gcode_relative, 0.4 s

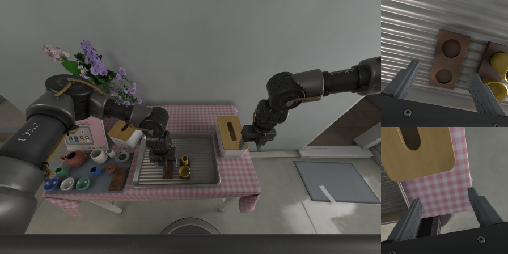R 451 -257 162, 0 0 -100, 4 -100 0, 68. L 418 114 55, 0 0 -100, 1 -100 0, 74. Base. Head 0 50. Camera 128 -1 678, 64 0 -77, 0 -100 0

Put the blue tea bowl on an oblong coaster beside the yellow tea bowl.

T2 G91 G1 X-9.7 Y60.6 Z27.0 A-0.1 B0.3 C-5.3 S74.1
